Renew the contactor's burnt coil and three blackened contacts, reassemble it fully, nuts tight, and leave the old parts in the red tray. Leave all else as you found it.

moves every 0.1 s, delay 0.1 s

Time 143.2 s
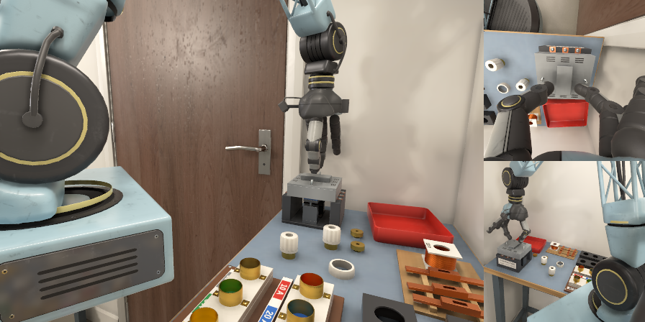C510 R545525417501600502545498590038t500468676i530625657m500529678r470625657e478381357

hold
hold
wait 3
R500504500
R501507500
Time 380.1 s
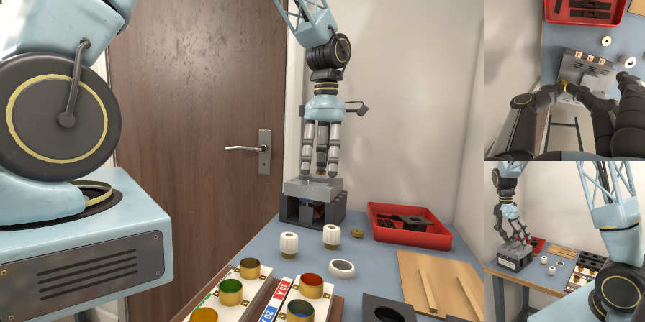C510 R551528426499600498444498417002t500487675i530599675m500513678r470599675e476387377

R500504501500528500500t500499499i500514492m500497497r500513492
R500504501500518501500t500490500i500517490m500507499r500523485e496503510
Rt500488501i500522484m500509500r500522484e498502508
Rt500486502m500511501r500514489
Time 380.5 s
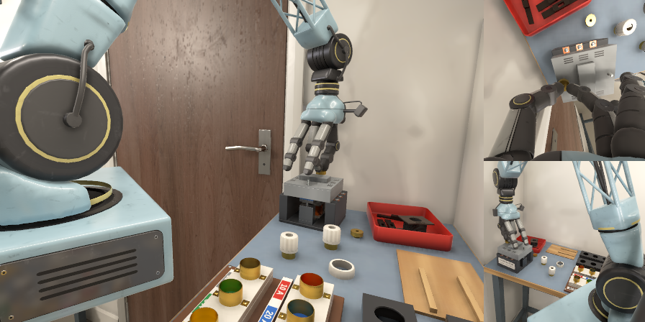C510 R551528426497600499424497435009t500485673i530616665m500517677r470618662e474388380

Rt500485503m500506501
Rt500489502m500502501
Rt500497500
Rt500502500m500499500
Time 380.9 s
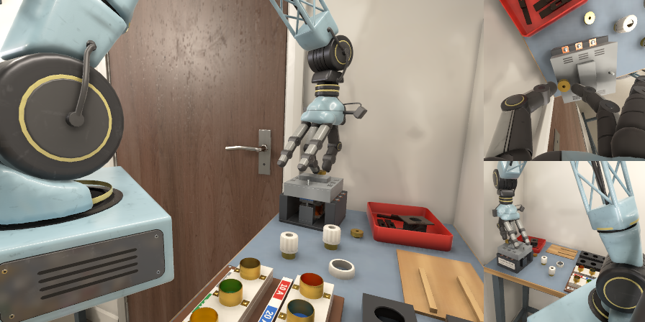C510 R551529426497600499424497435029t500471676i530624657m500523678r470624657e474388381

R500500500500494499500t500504500
R500499500499485499500
R500498499499474500500t500502500
R500498499500465500500
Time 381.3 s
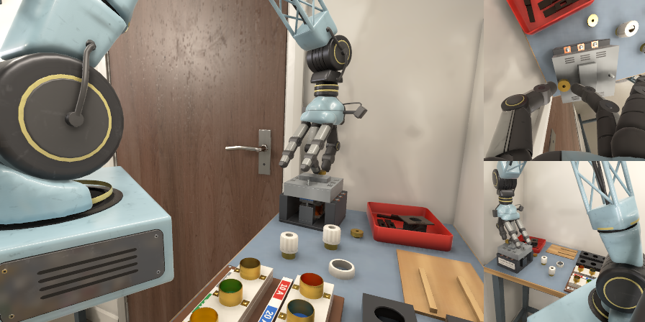C510 R551529426498600497439497421025t500475676i530625657m500523678r470624657e475388380

R500498500500459500500
R500498500500458500500
R501498500500458500500
R501498500500458500500
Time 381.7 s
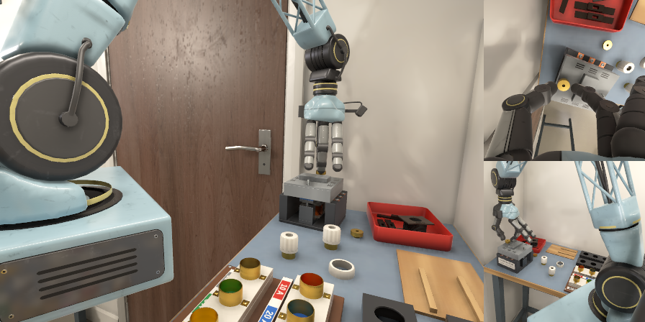C510 R551528426500600497489497401025t500475676i530625657m500523678r470624657e477387376

R500498500500458500500
R500499500501458500500
R500500499502458498500
R499501499504458495500t500501500m500499500
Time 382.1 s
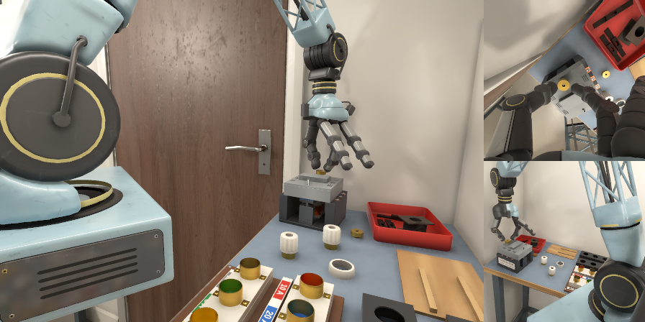C510 R552527426503600499556497417025t500475676i530625657m500523678r470624657e478385371

R499501499505460495500t500505500m500496500
R499501499505462497500t500506500m500495500
R501502500501462499500t500506500m500495500e511500485
R501502501494460501500t500506500m500495500
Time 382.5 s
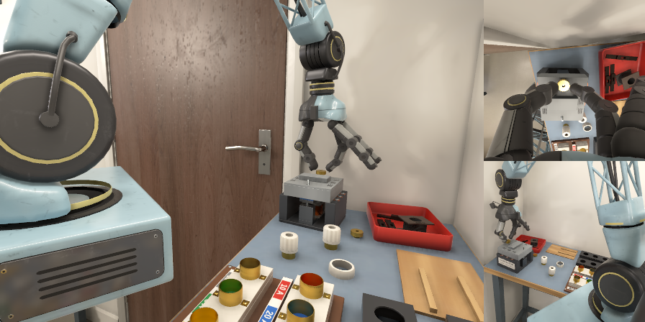C510 R552528426506600507590497456017t500479676i530625657m500519678r470624657e480384363

R501501501494463502500t500506500m500495500
R501502500502471501500t500506500m500495500
R501502497505485500500t500506500m500494500
R501502498498504500500t500507499
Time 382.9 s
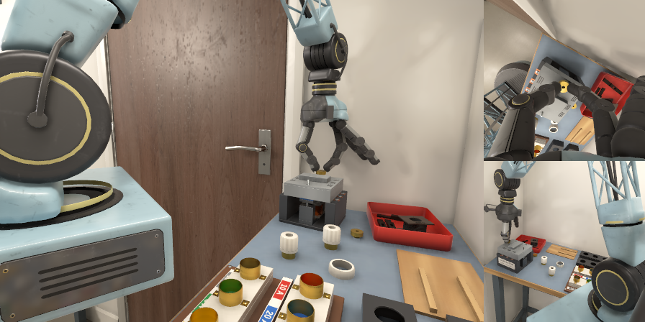C510 R552528426503600507600497503008t500483677i530625657m500515679r470624657e484385361

R501504501495521500500t500507499m500494499
R500504500502534499500t500503499m500495498
R499505498507540498500t500506497i500497502m500489495r500496504
R500505499503540499500t500510495i500493506m500482491r500493506
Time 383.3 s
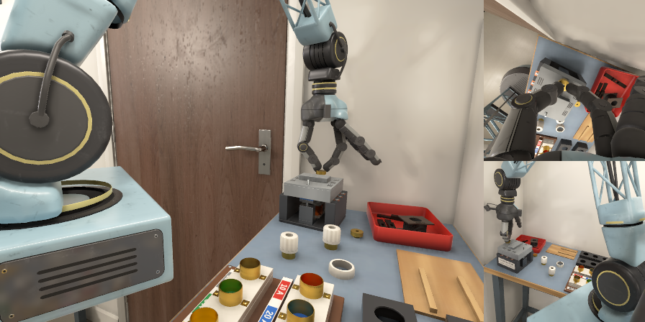C510 R552528426506600507593497463003t500487676i530624658m500513679r470624657e480384363

R500504501498539502500t500511495i500492506m500481491
R500504501495540504500i500492506r500492506
R501504501495542505500i500492506r500492506
R500504501496543504500i500492505r500492506
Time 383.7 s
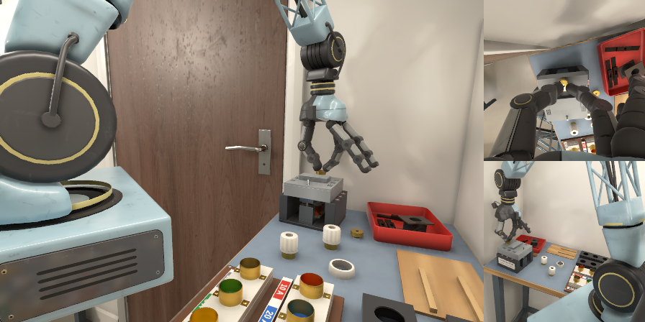C510 R552528426504600501564498423003t500487676i530615665m500513679r470616664e479385370

R500504500498543502500i500492505r500492505
R499504500500544500500i500492505r500492505
R499504500500544500500i500492505r500492505
R499505500500544500500i500492505r500492505
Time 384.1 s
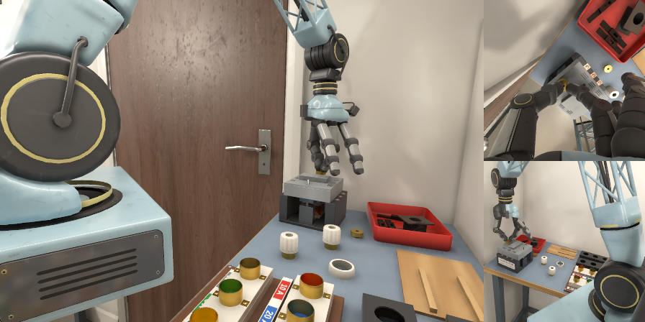C510 R552528426501600498506498400003t500487676i530606671m500513679r470606671e477387375

R499505501500544500500i500492504r500494503
R499505501500544500500
R500505501500542501500i500497501r500499500
R500505501500535501500t500506497i500507497m500488494r500507496
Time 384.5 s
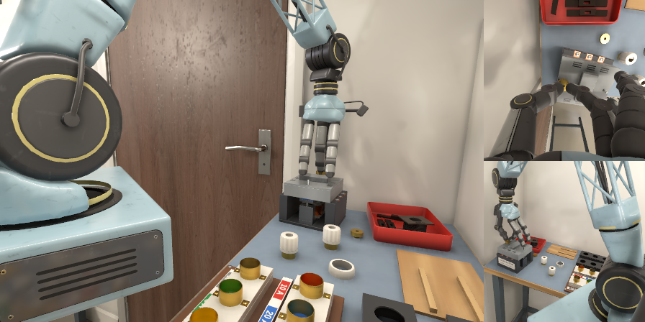C510 R551528426499600498446498416003t500487676i530597675m500513679r470599675e474387380

R500505501499526500500t500496499i500519489m500500498r500516490
R500505501499514500500t500489500i500523485m500509499r500521486
R500504501500505500500t500487501i500519486m500510500
Rt500486502i500512490m500511501r500512490
